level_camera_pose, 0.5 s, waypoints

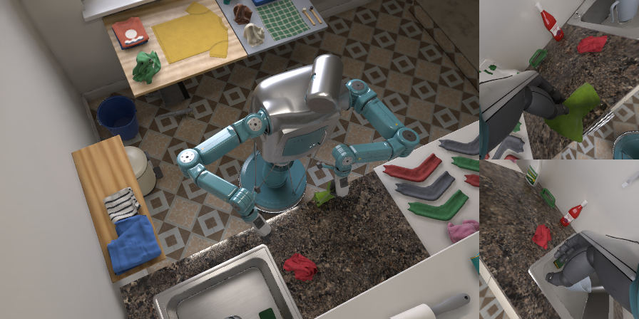R 126 1437 317, 0 100 0, 68 0 -74, 36, tips 15 21 125, 21 72 125, 4 73 125. L 438 1447 491, -6 98 16, -34 -17 92, 0, tips 16 -37 125, 22 -51 126, 4 -50 126. Base. Camera 2539, 3 92 40, 100 -3 0
R531859329500600500568500426036t500500500i500500500m500500500 L610862373494598516466483592000t500500500i500500500m500500500 B500500500

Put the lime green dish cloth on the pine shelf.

R531859329501600500568500426036m500501500 Lt507450468i495534479m502518489 B522454389
